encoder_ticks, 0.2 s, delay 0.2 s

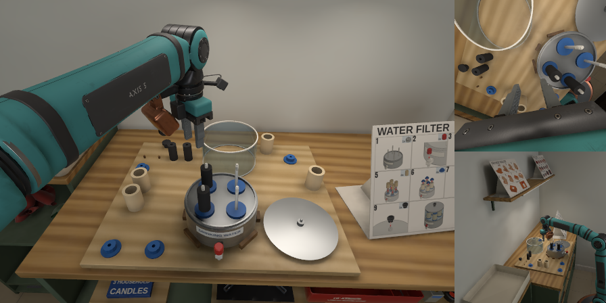R joints 35 4 84 0 92 -153, 585 -361 221, 0 0 -100, -88 -48 0, 41. Camera 65 -326 573, 77 -19 -61, -23 -97 1
2441,2094,3000,2046,3095,303,41

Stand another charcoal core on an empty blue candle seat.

2360,2164,2969,2047,3055,406,41
